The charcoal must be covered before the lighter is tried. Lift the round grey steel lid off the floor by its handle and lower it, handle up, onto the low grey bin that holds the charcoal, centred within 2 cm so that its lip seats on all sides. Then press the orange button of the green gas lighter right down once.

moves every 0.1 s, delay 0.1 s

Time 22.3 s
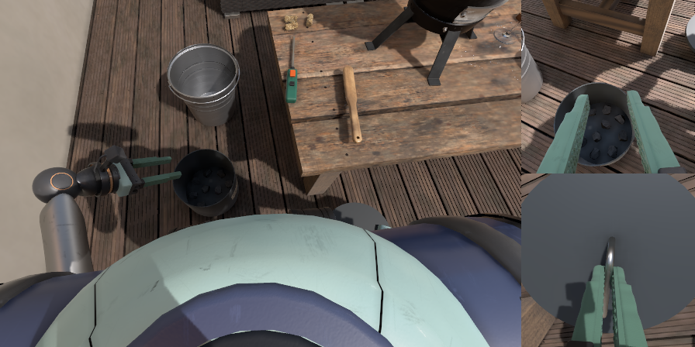C569 R594722275499598518472517405007e603599233 L447643308560567544559500419040e431613214

hold
R500487501500501499500
R499474502
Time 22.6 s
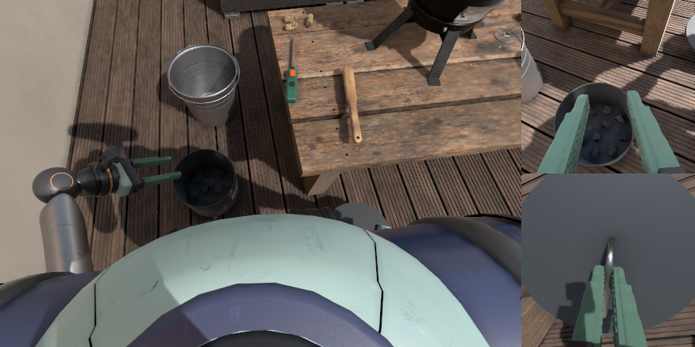C569 R594722275499598518472517405007e604599232 L447643308560567544559500419040e431613214

R500461503499502498500
R499453504498502498500
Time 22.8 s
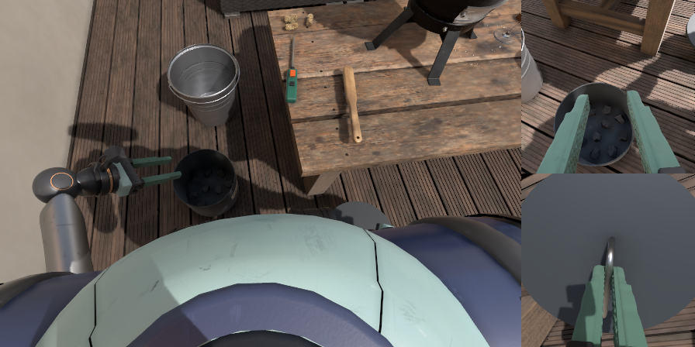C569 R594717276500598518472518406007e605597230 L447643308560567544559500419040e431613214

R499447504498502497500
R499446504499502498500e521471490
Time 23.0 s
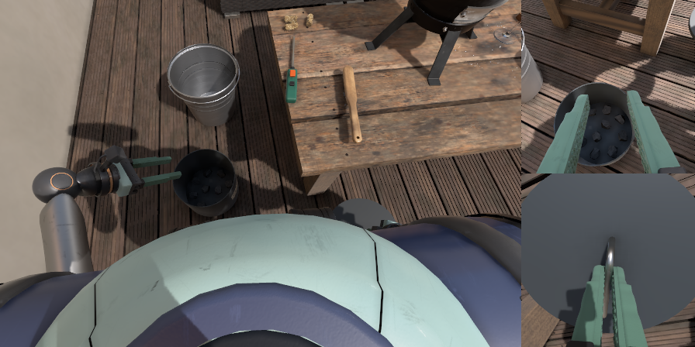C569 R594704277503599516470516406007e613588226 L447643308560567544559500419040e431613214

R500446502499501498500
R502446500
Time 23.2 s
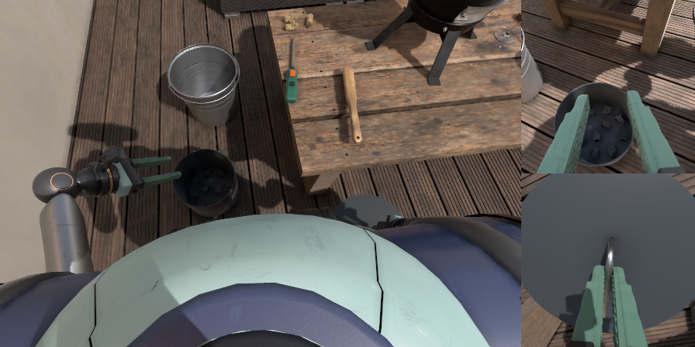C569 R594695277505599515469516406007e615585224 L447643308560567544559500419040e431613214

R504446497
R505449495500499501500e521453501
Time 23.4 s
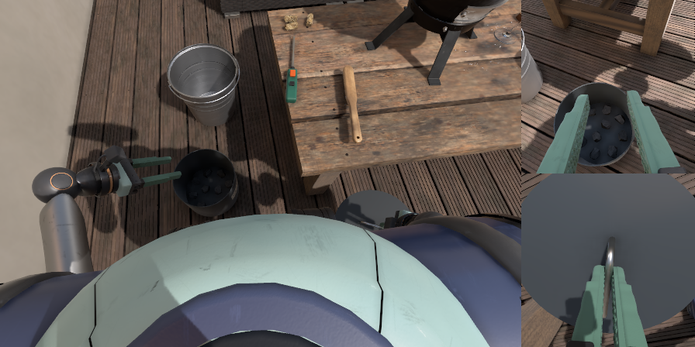C569 R595680277506599515470516406007e623571224 L447643308560567544559500419040e431613214

R504464495500498501500e511467497
R503480497501498500500e500486488
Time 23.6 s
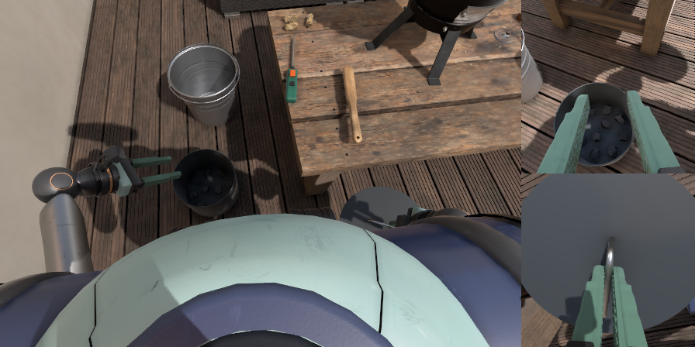C569 R596670276505599515471516406007e626563224 L447643308560567544559500419040e431613214

R502486500e481510462
R502487498501499501500e463525444
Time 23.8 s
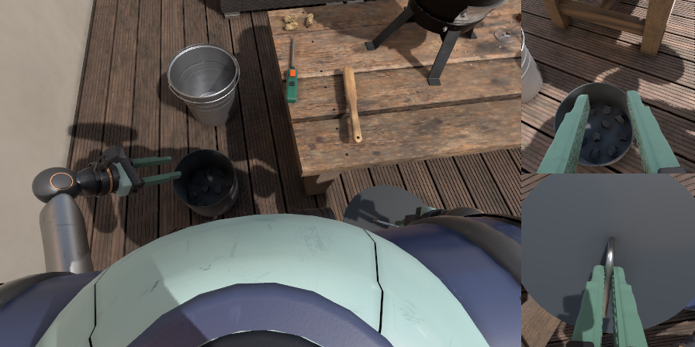C569 R596667275506599515472516405007e623564217 L447643308560567544559500419040e431613214

R502488496e466519454
R503487495501498501500e478506472
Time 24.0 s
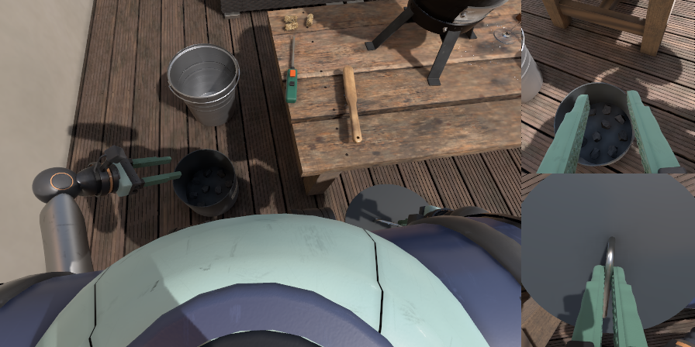C569 R597665275505599515472516405007e618567210 L447643308560567544559500419040e431613214

R503487497e483503480
R504483497501498501500e476507477
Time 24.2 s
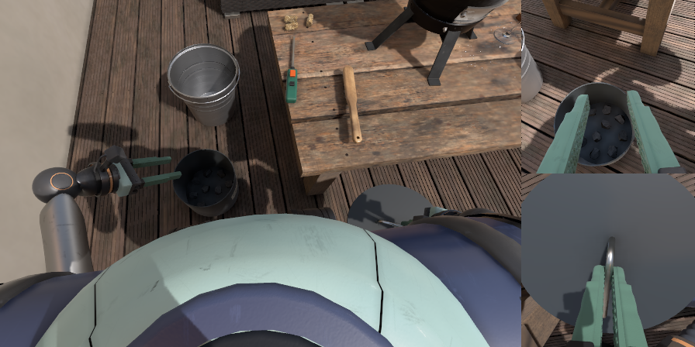C569 R598661273504599516474516405007e612569202 L447643308560567544559500419040e431613214

R506469495502497502500e461511467
R508455495502494503500e457511467
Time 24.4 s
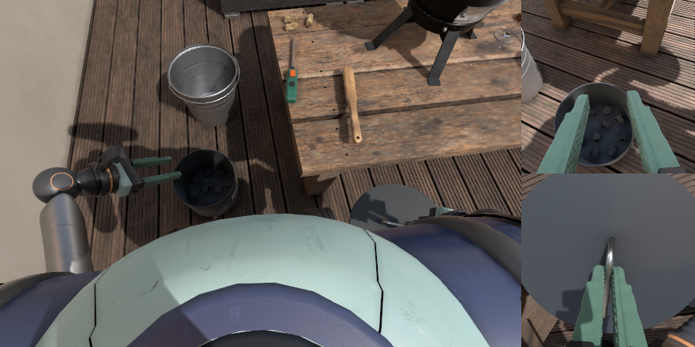C569 R598659273503599516474516405007e609570199 L447643308560567544559500419040e431613214

R503449503502492504500e469513483
R495451515502491504500e487520504
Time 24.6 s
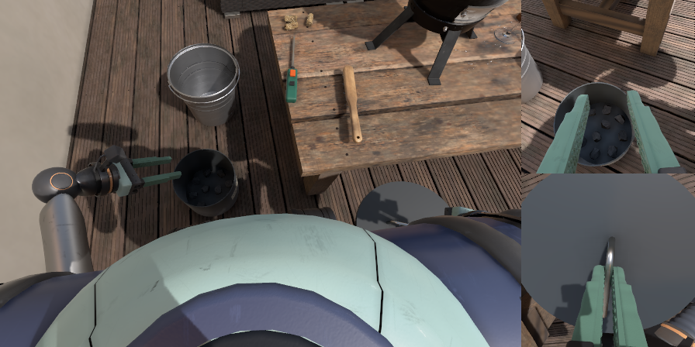C569 R600646271499598518479517404007e597574191 L447643308560567544559500419040e431613214

R486460528501491504500e501534525
R480468537500492504500e516536542
